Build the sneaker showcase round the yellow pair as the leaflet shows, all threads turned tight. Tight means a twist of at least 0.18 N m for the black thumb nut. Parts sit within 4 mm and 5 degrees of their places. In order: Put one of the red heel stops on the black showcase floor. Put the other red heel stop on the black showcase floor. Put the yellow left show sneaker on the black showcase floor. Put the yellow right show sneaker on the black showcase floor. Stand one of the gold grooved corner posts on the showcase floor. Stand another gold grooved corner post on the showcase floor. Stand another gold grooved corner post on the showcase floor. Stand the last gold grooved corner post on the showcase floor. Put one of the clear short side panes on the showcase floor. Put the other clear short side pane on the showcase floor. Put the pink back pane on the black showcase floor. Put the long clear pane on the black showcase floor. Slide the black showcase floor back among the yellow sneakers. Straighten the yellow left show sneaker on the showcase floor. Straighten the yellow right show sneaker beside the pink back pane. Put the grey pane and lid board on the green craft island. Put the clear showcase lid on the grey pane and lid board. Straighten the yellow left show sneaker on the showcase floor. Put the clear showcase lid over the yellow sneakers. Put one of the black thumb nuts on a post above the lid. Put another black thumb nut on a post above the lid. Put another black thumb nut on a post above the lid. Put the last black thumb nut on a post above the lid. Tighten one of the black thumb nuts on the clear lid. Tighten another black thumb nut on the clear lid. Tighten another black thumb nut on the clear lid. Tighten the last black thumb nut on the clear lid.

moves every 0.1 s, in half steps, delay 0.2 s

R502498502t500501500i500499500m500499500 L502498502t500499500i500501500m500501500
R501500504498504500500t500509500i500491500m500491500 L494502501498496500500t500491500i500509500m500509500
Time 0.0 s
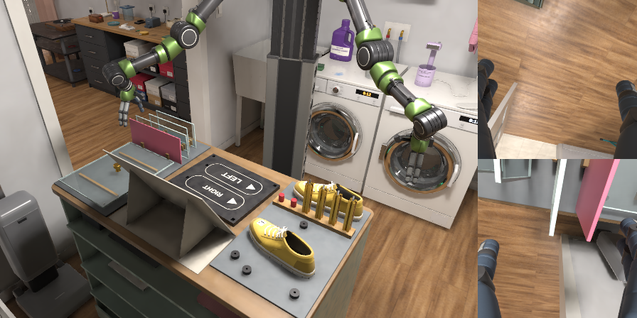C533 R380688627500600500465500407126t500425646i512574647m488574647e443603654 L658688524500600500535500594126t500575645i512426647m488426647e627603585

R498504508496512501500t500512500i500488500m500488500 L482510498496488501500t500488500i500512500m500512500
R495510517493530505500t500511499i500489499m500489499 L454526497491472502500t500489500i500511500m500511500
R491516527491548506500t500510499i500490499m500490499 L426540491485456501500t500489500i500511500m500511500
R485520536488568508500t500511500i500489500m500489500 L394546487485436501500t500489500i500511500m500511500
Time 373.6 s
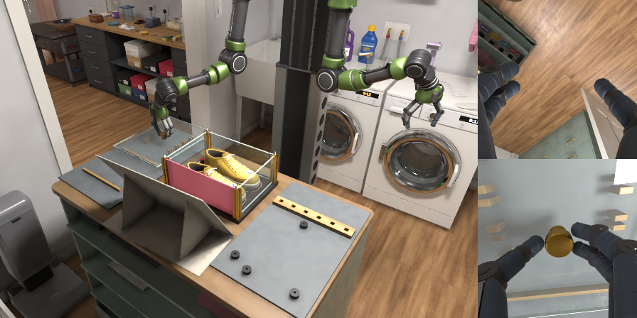C533 R415702613505600497581495442028t500477645i512522647m488522647e495633657 L669655550500600500600500503082t500550646i512452647m488451647e597634607

Rt500501500i500499500m500499500
Rt500511496i500491497m500492497
Rt500521490i500483493m500484493
Rt500528485i500478490m500478490
R502496502t500527486m500479491
R502488502t500526487i500478491
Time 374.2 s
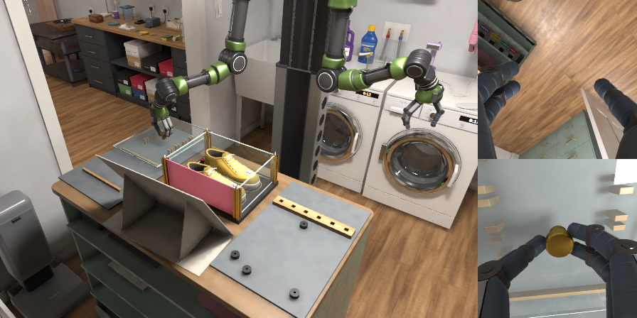C533 R415703613505600497581495442021t500481645i512519647m488519646e495633657 L669655550500600500600500503082t500550646i512452647m488451647e597634607

R502480502m500479491
R500478502
hold
R500486500
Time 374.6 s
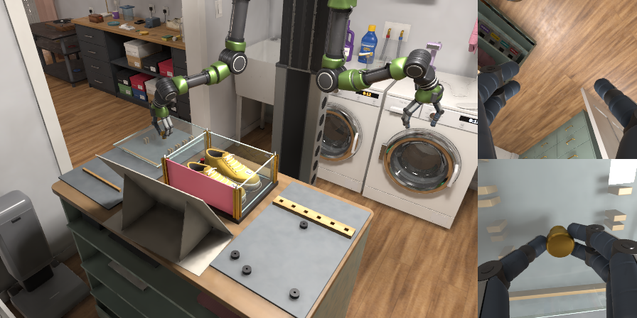C533 R416701613505600497581495442020t500482644i512519646m488519646e495633657 L668655550500600500600500503082t500550646i512452647m488451647e597634607

hold
hold
hold
R502494502
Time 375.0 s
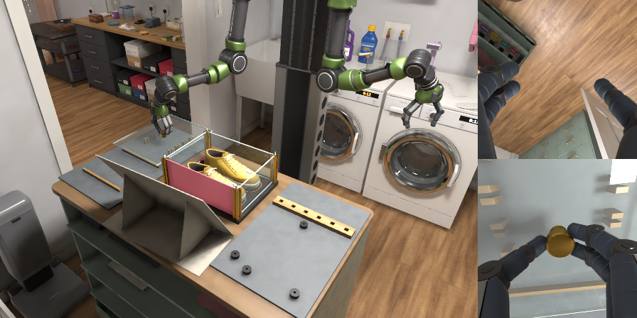C533 R415700613505600497581495442020t500482644i512519646m488519646e495633657 L668655550500600500600500503082t500550646i512452647m488451647e597634607

R502488502
R502476500
R503452495498496500500
R507424487496494499500
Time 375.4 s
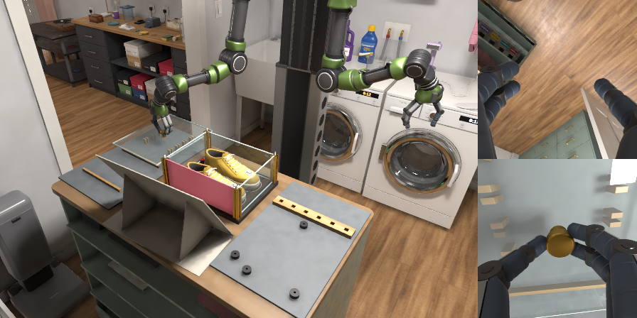C533 R415699613505600497581495442020t500482644i512519646m488519646e495633657 L668655550500600500600500503082t500550646i512452647m488451647e597634607

R511394476494488499500
R517370465492484498500
R531364447492472498500
R549370430494460499500
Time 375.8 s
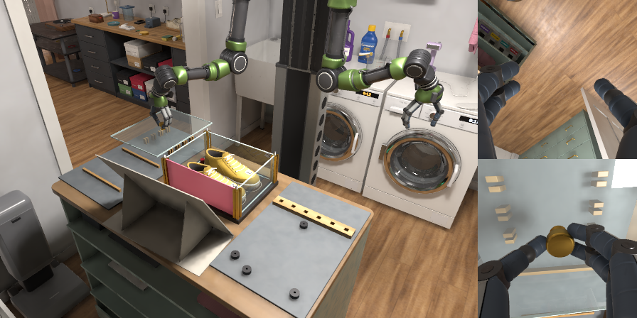C533 R416686610505600495584493446020t500482644i512519646m488519646e496633657 L668655550500600500600500503082t500550646i512452647m488451647e597634607

R568394414498448498500
R587424403504440499500
R598452397506434501500
R605472394506432501500
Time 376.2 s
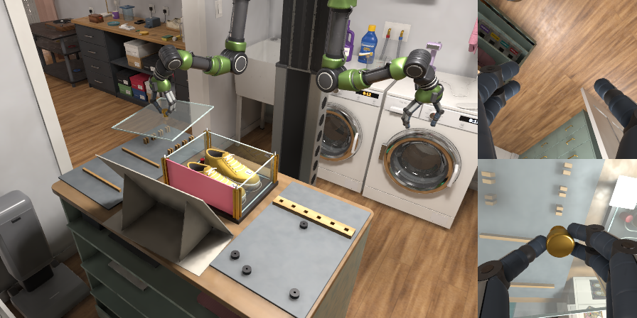C533 R425665597507600494595491469020t500482644i512519646m488519646e495633655 L668655550500600500600500503082t500550646i512452647m488451647e597634607

R607482393502432502500
R607488393500434500500
R607492395500434500500
R606494397500434500500
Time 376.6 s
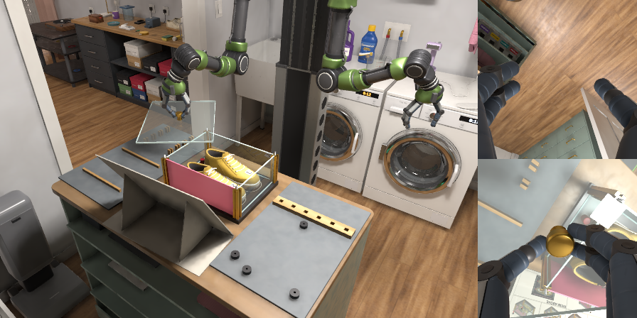C533 R444661577506600501599493509020t500482644i512519646m488519646e497632651 L668655550500600500600500503082t500550646i512452647m488451647e597634607

R606496397498434500500
R607498395498434500500
R604500396498434500500
R602502398498436500500
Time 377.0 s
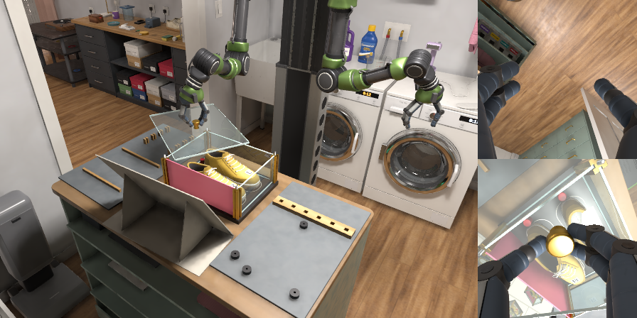C533 R460660561505600504590494544020t500482644i512519646m488519646e499631644 L669655550500600500600500503082t500550646i512452647m488451647e597634607

R591510410498442498500
R574522427499454496500
R548532454499470496500
R522538480 L499498504
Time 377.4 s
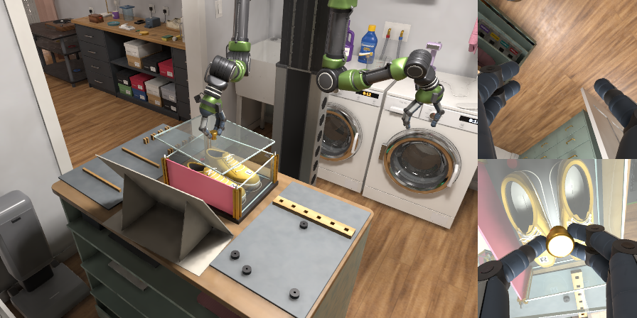C533 R480662541503600506563493577020t500482644i512519646m488519646e501629635 L669655550500600500600500503082t500550646i512452647m488451647e597634607

R502532498
R497518505
hold
hold
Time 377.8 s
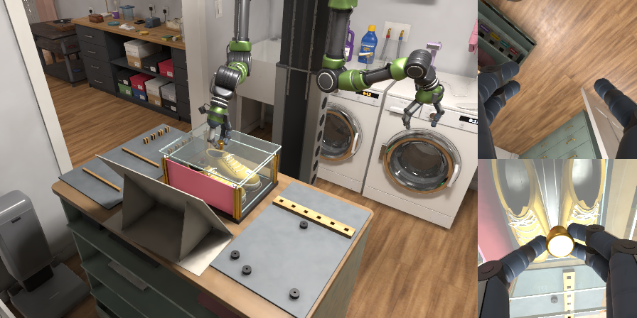C533 R484669536504600506555493583020t500482644i512519646m488519646e502628632 L669655550500600500600500503082t500550646i512452647m488451647e597634607

Rt500525488i500477490m500478491
hold
hold
hold
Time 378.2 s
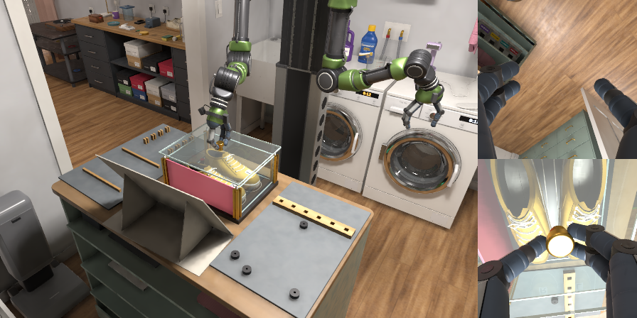C533 R484670537504600506556493583020t500482644i512519646m488519646e502628633 L669655550500600500600500503082t500550646i512452647m488451647e597634607

R499492504
hold
R499492504
hold
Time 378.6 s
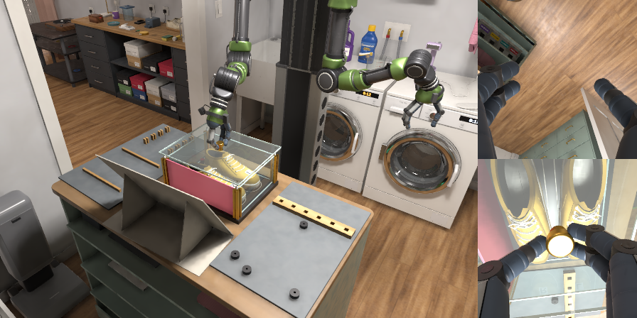C533 R484670537504600506556493583020t500482644i512519646m488519646e502628633 L669655550500600500600500503082t500550646i512452647m488451647e597634607

hold
R500496502
R500498500
R500502500
R500506502
R499510504
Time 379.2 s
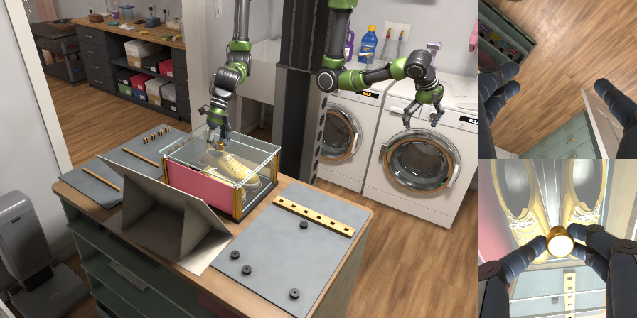C533 R484670537504600506556493583020t500482644i512519646m488519646e502628633 L669655550500600500600500503082t500550646i512452647m488451647e597634607

R499512504
R499512504
R500510502
R500510502
